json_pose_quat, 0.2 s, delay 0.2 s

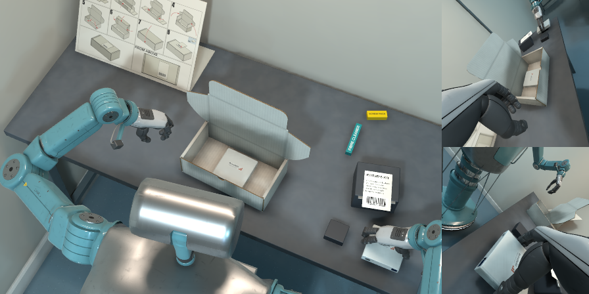R 450 -403 839, 14 -1 -99, 6 100 0, 96, tips 15 -12 123, 21 105 124, 4 102 126. L 473 268 970, 7 6 -100, -64 77 0, 26, tips 15 -26 124, 21 -67 125, 4 -67 125. Base. Camera -331 -269 2454, 48 21 -85, 37 -93 -1
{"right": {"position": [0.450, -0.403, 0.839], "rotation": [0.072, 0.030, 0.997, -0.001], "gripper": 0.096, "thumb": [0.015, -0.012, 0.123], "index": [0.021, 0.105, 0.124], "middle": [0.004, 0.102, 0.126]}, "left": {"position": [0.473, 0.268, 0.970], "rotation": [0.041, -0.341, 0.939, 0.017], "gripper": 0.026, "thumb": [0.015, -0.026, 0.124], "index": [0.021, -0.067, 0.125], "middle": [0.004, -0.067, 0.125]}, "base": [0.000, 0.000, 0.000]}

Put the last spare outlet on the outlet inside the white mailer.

{"right": {"position": [0.452, -0.396, 0.874], "rotation": [0.071, 0.032, 0.997, -0.001], "gripper": 0.085, "thumb": [0.016, 0.012, 0.127], "index": [0.021, 0.089, 0.128], "middle": [0.004, 0.092, 0.125]}}
